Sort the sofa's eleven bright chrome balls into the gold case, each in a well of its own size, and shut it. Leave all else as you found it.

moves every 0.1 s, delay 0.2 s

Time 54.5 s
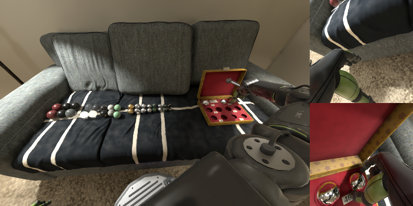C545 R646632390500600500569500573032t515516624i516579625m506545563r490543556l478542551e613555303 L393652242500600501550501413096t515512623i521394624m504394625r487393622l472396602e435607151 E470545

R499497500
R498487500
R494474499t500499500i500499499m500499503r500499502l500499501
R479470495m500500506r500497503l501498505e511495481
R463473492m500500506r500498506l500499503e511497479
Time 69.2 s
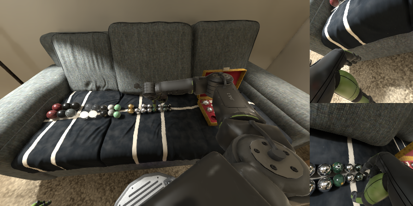C545 R500625373500600500556500583032t515515624i514580625m506543574r490540566l478539560e557563341 L393652241500600501550501413096t515512623i521394624m504394625r487393622l472396602e436607151 E470545

R450505502500497500500
R453507502
R463506501501499501500
R473505501501498501500
R486503501
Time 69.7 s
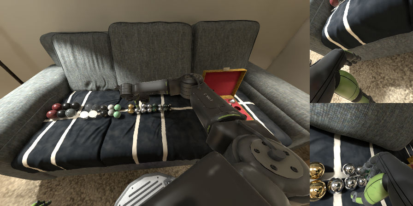C545 R473628374500600500553500585032t515515624i514580625m506543574r490540566l478539560e532566340 L393652241500600501550501413096t515512623i521394624m504394625r487393622l472396602e436607151 E470545

R496501500500500500500
hold
hold
hold
hold
R502499501
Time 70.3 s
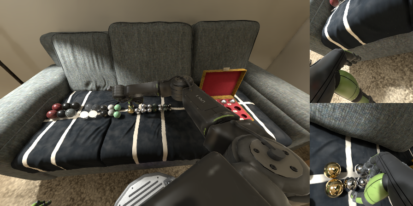C545 R468630375500600500552500585032t515515624i514580625m506543574r490540566l478539560e529566340 L393652241500600501550501413096t515512623i521394624m504394625r487393622l472396602e436607151 E470545

R502500501
hold
R501500500
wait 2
R500508501
R500517501
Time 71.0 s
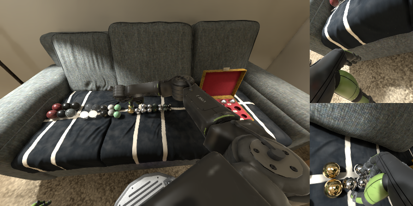C545 R469630375500600500552500585032t515515624i514580625m506543574r490540566l478539560e529566340 L393652241500600501550501413096t515512623i521394624m504394625r487393622l472396602e436607151 E470545

R499520500
R499519500
R500516500
R501513500
R501508500
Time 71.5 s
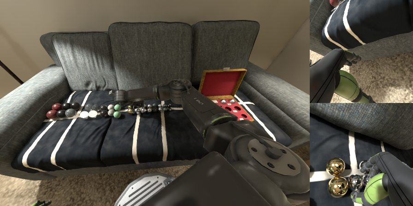C545 R468639375500600500552500585032t515515624i514580625m506543574r490540566l478539560e527571338 L393652241500600501550501413096t515512623i521394624m504394625r487393622l472396602e436607151 E470545

hold
hold
Rt500505500i500495500
hold
Rt500505500i500495500
Rt500504500i500494500
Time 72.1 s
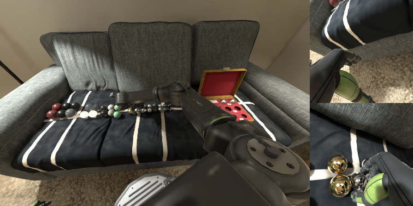C545 R468641375500600500552500585027t515518624i514576625m506543574r490540566l478539560e527572338 L393652241500600501550501413096t515512623i521394624m504394625r487393622l472396602e436607151 E470545

Rt500504500
Rt501513497i502486497m500500499r500500499l501500499
Rt502527493i504474492m500500497r500500497l501500497
Rt503532490i505469489
Rt503529491i504473491m500500497r500500497l501500497
Rt503529492m500500497r500500497l501501497
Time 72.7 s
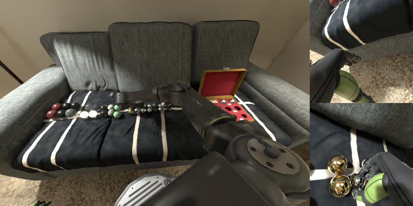C545 R469641375500600500552500585022t515521624i515572625m507543572r490540563l479539557e527572338 L393652241500600501550501413096t515512623i521394624m504394625r487393622l472396602e436607151 E470545

Rt503527492i503474492m500500497
Rt502525493i502476493m500500497r500500497l500500498
Rt502522494i502479494m500500497r500500497l500500498
R500498501t502519496i502482496m500500497l500500498
R500489501t501517496i502483496m500500497r500501498l500501498
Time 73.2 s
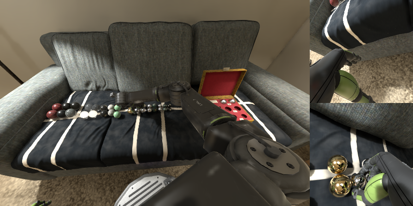C545 R469641375500600500552500585022t515521624i515572625m507543567r490540559l479539554e527572338 L393652241500600501550501413096t515512623i521394624m504394625r487393622l472396602e436607151 E470545

R502479500i502484497m500500497
R509474498t501516497i501485497m500501498l500501499
R518474495t501515497i502485497r499501499l500501499
R531476491499501500500i502484496m500501499
R542479488499502500500m500501499r500501499l500501499
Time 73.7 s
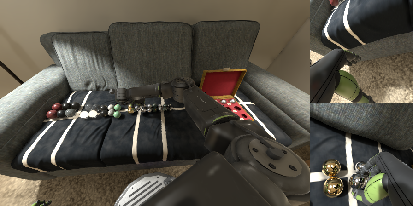C545 R472631374500600500552500586023t515521624i514573625m507544563r490541557l479541552e533567340 L393652241500600501550501413096t515512623i521394624m504394625r487393622l472396602e436607151 E470545

R548485487500502500500
R549491487500502500500t501518496i502483496r500502499
R552494488499502500500t502519496
R553495490499502499500i503482496
R552496493500502499500
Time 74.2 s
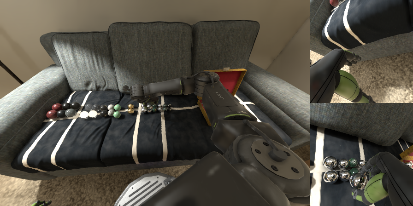C545 R497624366499600500555500584023t515520624i515572625m507545562r490543556l478542551e558562341 L393652241500600501550501413096t515512623i521394624m504394625r487393622l472396602e436607151 E470545

R552497497500502500500
R552497500499502500500
R552498502499503499500
R552498503500503499500t501520495
R552498504500503500500i501481495
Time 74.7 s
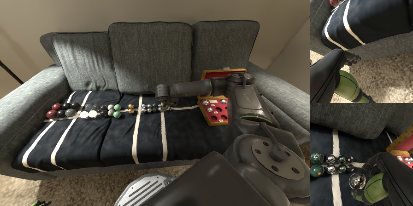C545 R526622365500600500558500581023t515520624i516572625m507545562r490543556l478542551e585559331 L393652241500600501550501413096t515512623i521394624m504394625r487393622l472396602e435607151 E470545

R552497504
R552497504500502499500
R552497504500502499500
R551497505500502500500t502519496i503482496
R552497505500503500500
